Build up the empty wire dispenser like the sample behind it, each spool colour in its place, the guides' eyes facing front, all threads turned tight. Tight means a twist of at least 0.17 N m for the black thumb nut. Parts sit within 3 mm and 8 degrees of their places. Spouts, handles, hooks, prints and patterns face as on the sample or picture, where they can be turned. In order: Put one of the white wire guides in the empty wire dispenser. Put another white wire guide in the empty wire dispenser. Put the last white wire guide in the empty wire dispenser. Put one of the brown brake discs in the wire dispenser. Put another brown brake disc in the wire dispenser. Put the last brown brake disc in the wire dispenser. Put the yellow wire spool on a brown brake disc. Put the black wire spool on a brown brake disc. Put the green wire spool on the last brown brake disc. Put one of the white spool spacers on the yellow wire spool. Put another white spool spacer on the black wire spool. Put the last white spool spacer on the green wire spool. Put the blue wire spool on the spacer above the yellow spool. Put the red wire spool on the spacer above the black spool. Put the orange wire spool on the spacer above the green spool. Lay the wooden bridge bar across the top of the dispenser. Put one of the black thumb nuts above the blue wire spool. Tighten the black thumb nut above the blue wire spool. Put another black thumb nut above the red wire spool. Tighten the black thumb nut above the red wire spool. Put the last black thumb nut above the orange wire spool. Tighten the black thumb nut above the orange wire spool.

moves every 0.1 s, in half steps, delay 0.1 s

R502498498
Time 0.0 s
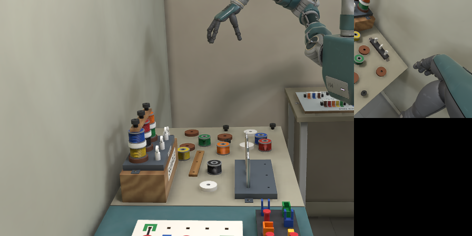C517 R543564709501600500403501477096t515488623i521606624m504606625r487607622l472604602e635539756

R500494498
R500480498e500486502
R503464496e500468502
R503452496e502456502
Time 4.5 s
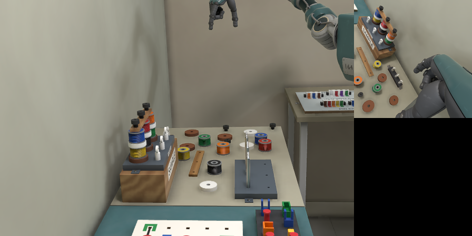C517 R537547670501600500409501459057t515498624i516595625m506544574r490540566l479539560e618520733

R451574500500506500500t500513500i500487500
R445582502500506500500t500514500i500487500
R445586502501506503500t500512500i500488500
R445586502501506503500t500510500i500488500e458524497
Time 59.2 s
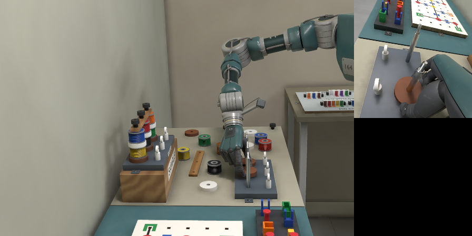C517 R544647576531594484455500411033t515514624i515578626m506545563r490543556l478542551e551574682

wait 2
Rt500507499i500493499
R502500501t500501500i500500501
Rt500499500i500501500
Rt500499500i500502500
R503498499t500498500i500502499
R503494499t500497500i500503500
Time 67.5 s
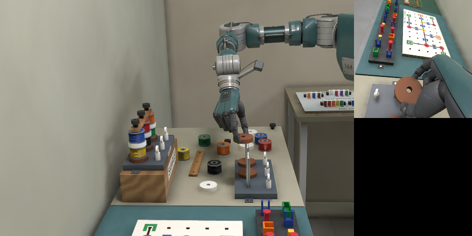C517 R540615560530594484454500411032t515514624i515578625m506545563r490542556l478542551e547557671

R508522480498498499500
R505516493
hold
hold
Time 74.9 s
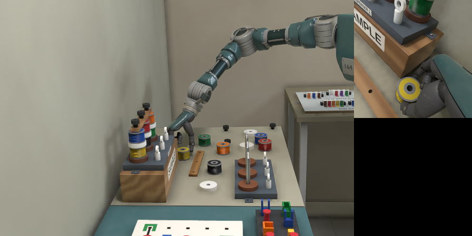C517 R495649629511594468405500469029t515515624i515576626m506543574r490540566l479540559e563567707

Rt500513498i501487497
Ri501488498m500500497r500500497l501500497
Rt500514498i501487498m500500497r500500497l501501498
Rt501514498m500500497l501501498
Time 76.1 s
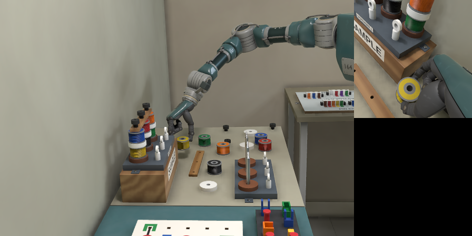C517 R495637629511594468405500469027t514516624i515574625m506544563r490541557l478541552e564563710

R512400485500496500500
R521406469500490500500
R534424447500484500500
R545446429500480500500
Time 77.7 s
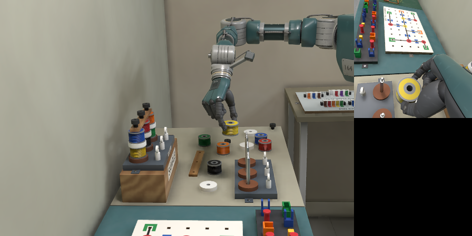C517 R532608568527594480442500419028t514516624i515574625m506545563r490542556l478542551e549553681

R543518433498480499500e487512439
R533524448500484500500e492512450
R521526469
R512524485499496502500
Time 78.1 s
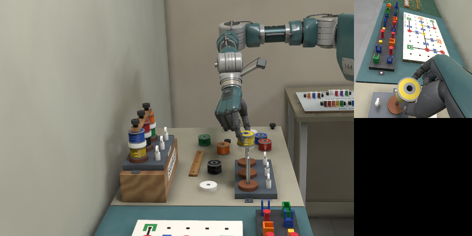C517 R540612555530594484454500411028t514516624i515574625m506545563r490542556l478542551e546556667

R506514496
R503504499
hold
hold
R503506499498500495500
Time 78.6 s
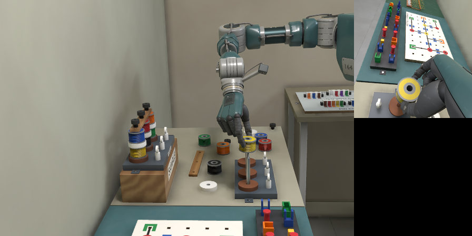C517 R541615555530594484455499411028t514516624i515574625m506545563r490542556l478542551e546557665

R500512500495500490500
R500520500
R502524501
R505526498
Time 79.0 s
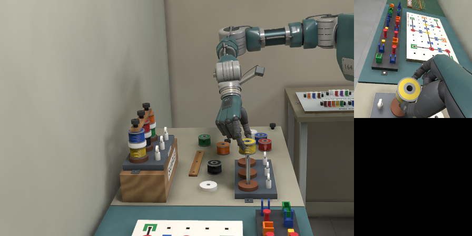C517 R541617555534592482455499411028t514516624i515574625m506545563r490542556l478542551e546560666

R503526499
R503528499
R502536501
R503550499
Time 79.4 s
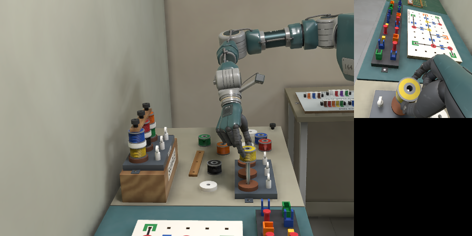C517 R541623555534592482455499411028t515516624i515574625m506545563r490542556l478542551e546564665

R503560499e503528493
R503560499e504528491
R503554499e504528491
R503542499
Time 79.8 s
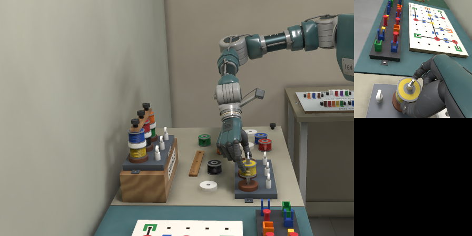C517 R541635555534592482455500411028t515516624i515574625m506545563r490542556l478542551e547569664

R503528499
R503510499
hold
hold
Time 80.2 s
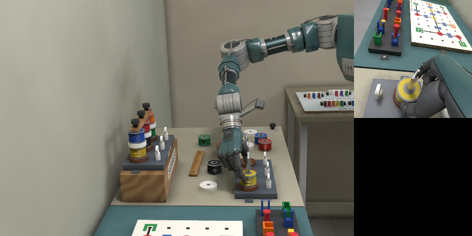C517 R541641554534592482455499411028t515516624i515573625m506545563r490542556l478542551e547573663

Rt500510499i502490499r500501500
R503500499t500504500i501497500
Rt500499500i500501500r500499500
R503500499t500499500i499501500r500499500
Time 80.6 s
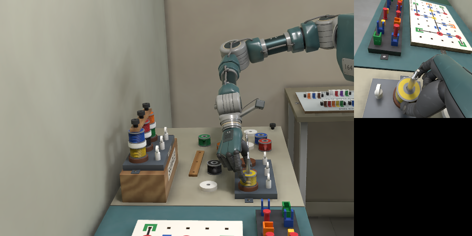C517 R541642554534592482455499411030t515515624i515575626m506545563r490542556l478542551e547573663

R503498499t500498500i499502500
R503494499t500498500i500502500
R502482501t500495500i500507500m500500502r500500501l500499501
R502466501t500492500i500510500m500499506r500498503
R501448503t500495500r500499506l501498505
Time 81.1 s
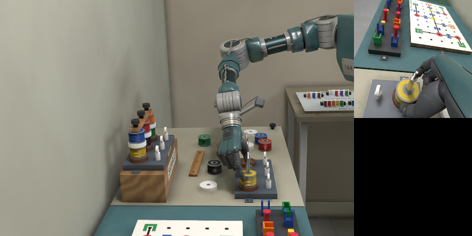C517 R541639555534592482455499411036t515511624i515580626m506544564r491542557l478541551e547572663

R502434507t500498500m500500506l500499503
R495424517m500500506r500500503l501499506e498460527
R487420529m500500505r500500502e500456534
R478440545502500501500r500500502l501499504
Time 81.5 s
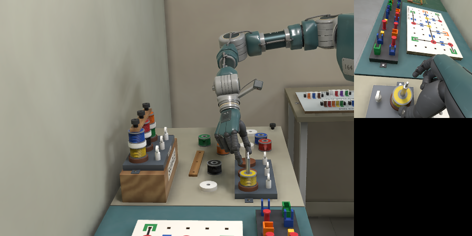C517 R539625557534592482454499411042t515507624i515586626m506544572r491540562l479540557e547566667

R473470558l500500502
R466506570501500503500m500500501r499500502l500500501
R461532577501500503500r499500502
R459550578503500503500
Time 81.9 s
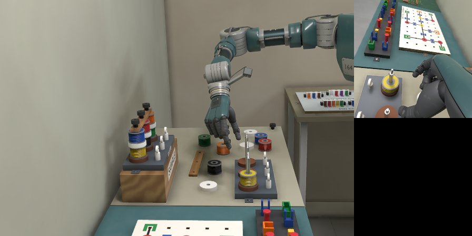C517 R532621571532593482454499411042t515507624i515586626m506544574r490540565l479539559e548562678

R461556577r500500501e517526543
R464558572e517522539
R468558567501500503500
R475554553
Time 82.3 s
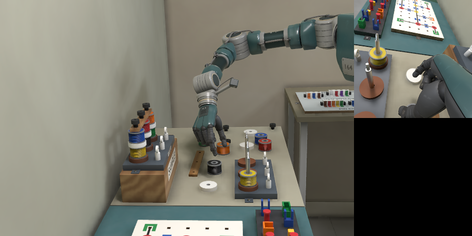C517 R523633587531593483454500411042t515507624i515586626m506544574r490540566l479539559e552567688

R480546540501500503500
R489538522
R497530507502500501500
R502516501
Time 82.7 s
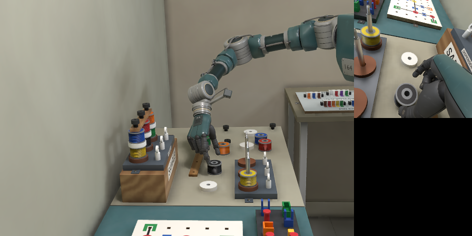C517 R520643595530594484454500411042t515507624i515586626m506544574r490540566l479539559e555573691

hold
hold
hold
R504510500t500504500i500497500
R504520500
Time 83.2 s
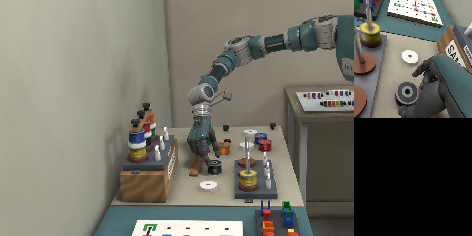C517 R519644595530594484454500411042t515508624i515586626m506544574r490540566l479539559e555574691

R504524500t500504500i500497500
R503516497t500504500i500496500
R503508497i500496500
R503502499t500503500i500496500
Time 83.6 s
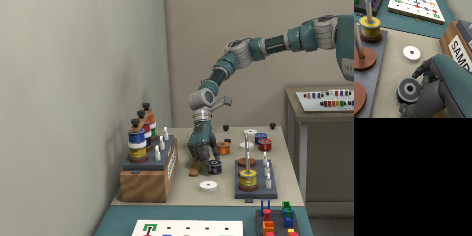C517 R520649595531594485455500411035t515513624i515581626m506544574r490540566l479539559e555576690

Rt500503500i500495500
Rt500504500i500494500
Rt500504500i500494500
Rt500499500i500498500
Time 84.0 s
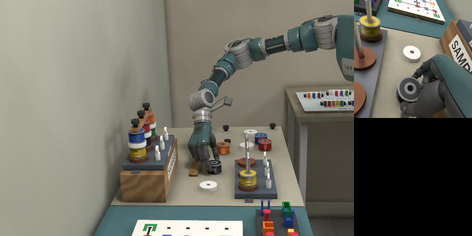C517 R520649595530594485454500411029t515516625i515576626m506544574r490540566l479539559e555576690

Rt501504499i501494499m500500499
Rt501510499i502490498m500500497r500500497l500500498
Rt501514498i502487497
Rm500500497r500500497l501500497
Rt501514498i501487498m500500497r500500497
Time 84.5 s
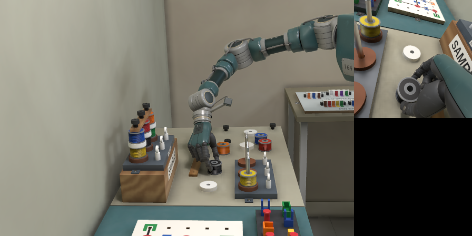C517 R520649595530594485454500411027t515516624i516574625m506544572r490540564l479539558e555576690

Rm500500497l501501498
Rt501514498m500500497r500500497l500500498
R503496499
R503482499m500500497r500501497l500500498
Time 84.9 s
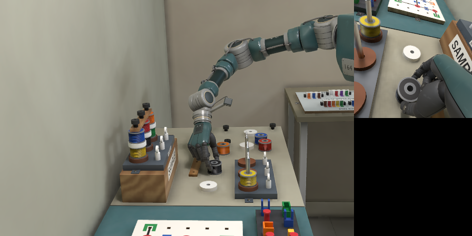C517 R520649595530594485454500411027t515516624i515574626m506544568r490540561l479540555e555576690

R505464498
R511446494m500500497r500501498l500501498e497472507
R518430486e495462507
R530416477m500501498r500501498l500501498
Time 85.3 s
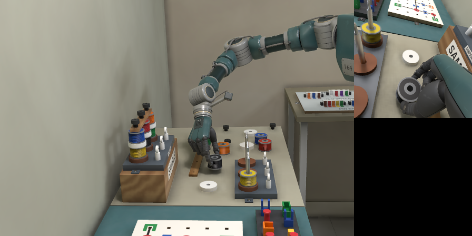C517 R520643594530594484454500411027t515516624i515574626m506544565r490541558l478540553e555573691

R542412469
R550412459
R558416456m500501499r499501499l500501499
R562424451e491462486
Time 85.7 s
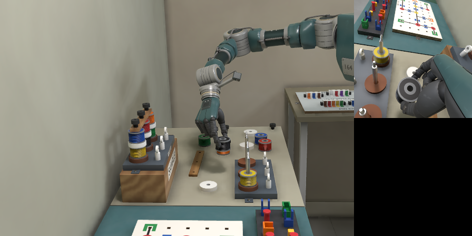C517 R528625588530594484454500411028t515516624i515574626m506545563r490542556l478541551e554564692

R562436451e488464476
R555462457
R548488465499500502500
R530510479
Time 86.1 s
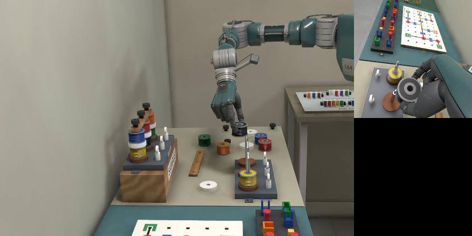C517 R540612578530594485454500411028t515516624i515574626m506545563r489542556l478542551e551557688

R514520491
R506516496
R503506497
hold
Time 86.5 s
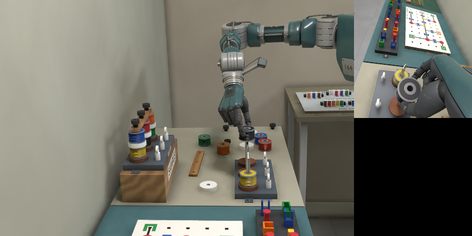C517 R544615575530594484454499411028t515516624i515574626m506545563r489542556l478542551e551558686

hold
R504506501501500498500
R504514501500500496500
R502520501
